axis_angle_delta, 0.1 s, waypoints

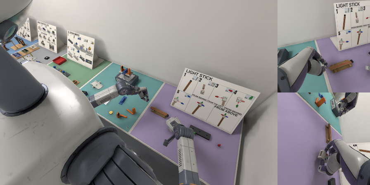R 478 -184 19, 30 -13 -95, 38 92 0, 15, tips 17 25 107, 18 66 108, 6 45 63, -10 42 56, -22 42 51. L 515 56 100, 7 -54 -84, -99 -13 0, 0, tips 14 -38 124, 19 -49 125, 6 -44 68, -10 -41 61, -21 -40 55. Base. Camera 83 -269 810, 48 45 -76, 64 -76 -5

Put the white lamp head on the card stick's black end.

right position: 1.1 0.4 -0.1; rotation: -0.02 -0.01 -1.00 17.9; gripper: 0.1; thumb: 0.1 1.2 -0.6; index: 0.2 -1.6 -0.8; middle: 0.0 -0.1 0.1; ring: 0.1 -0.1 0.1; little: 0.1 -0.1 0.1
left position: 0.0 0.0 -1.2; rotation: -1.00 -0.01 0.06 0.4; thumb: 0.0 -0.4 -0.1; index: -0.1 -0.2 0.0; middle: 0.0 0.0 0.0; ring: 0.0 0.0 0.0; little: 0.0 0.0 0.1
base: 0.0 0.1 0.0
